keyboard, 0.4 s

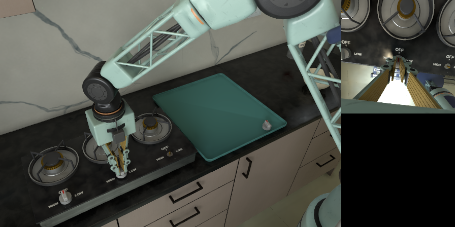R -175 758 619, 0 100 0, 87 0 50, 11. Camera 1737, 0 65 76, 100 1 0

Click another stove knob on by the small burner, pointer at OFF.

> f20 x11
